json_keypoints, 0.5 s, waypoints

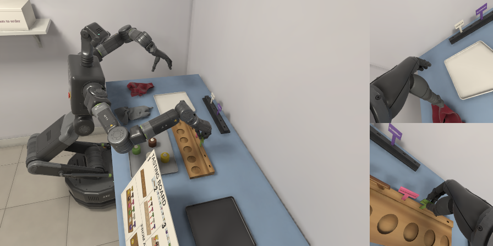R 531 -561 913, 4 -1 -100, 99 -16 4, 0, tips 15 40 125, 24 53 125, 6 55 125, -10 43 56, -22 42 51. L 504 -9 1021, 0 0 -100, -100 0 0, 96, tips 15 12 123, 21 -106 124, 4 -106 125, -13 -107 122, -28 -104 102. Base. Camera 42 -1312 1770, 34 67 -66, 91 -40 7
{"right": {"points": [526.0, -560.0, 1033.3, 521.3, -559.7, 913.0, 541.0, -563.0, 913.9], "thumb": [15.1, 40.2, 124.6], "index": [23.8, 53.2, 125.5], "middle": [5.6, 54.6, 125.5], "ring": [-10.0, 42.7, 56.2], "little": [-21.9, 41.7, 51.1]}, "left": {"points": [504.6, -9.2, 1141.4, 446.4, -9.1, 1021.5, 562.4, -9.0, 1021.3], "thumb": [15.1, 12.0, 123.1], "index": [21.1, -105.7, 124.2], "middle": [4.0, -106.2, 125.3], "ring": [-12.5, -106.9, 121.5], "little": [-28.1, -104.4, 102.2]}, "base": [0.0, 0.0, 0.000]}

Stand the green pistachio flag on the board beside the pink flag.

{"right": {"points": [526.0, -560.0, 1033.5, 519.0, -559.3, 913.0, 543.2, -563.3, 914.1], "thumb": [14.7, 36.9, 124.2], "index": [23.9, 56.2, 125.0], "middle": [5.8, 58.3, 124.9], "ring": [-10.2, 42.2, 56.0], "little": [-21.5, 41.7, 50.9]}, "left": {"points": [504.4, -9.3, 1141.5, 446.2, -9.3, 1021.5, 562.2, -9.2, 1021.4]}, "base": [0.1, 0.0, 0.000]}
